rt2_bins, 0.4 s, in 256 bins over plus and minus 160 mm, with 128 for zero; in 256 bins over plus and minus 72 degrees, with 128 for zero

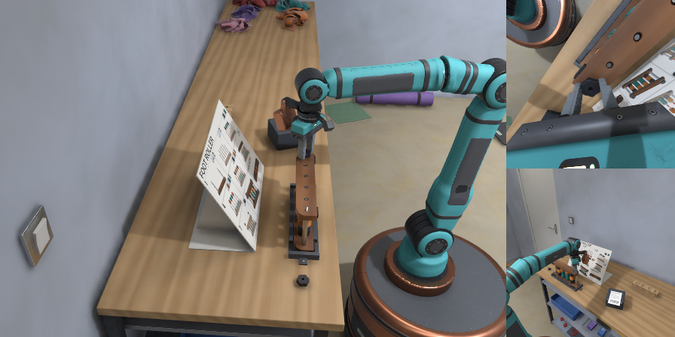R 486 218 1018, 0 0 -100, 31 95 0, 31. Base. Camera 178 1403 1824, 31 -75 -58, -93 -38 0

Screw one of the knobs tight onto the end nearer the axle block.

0 128 128 128 128 128 47 255 128 128 128
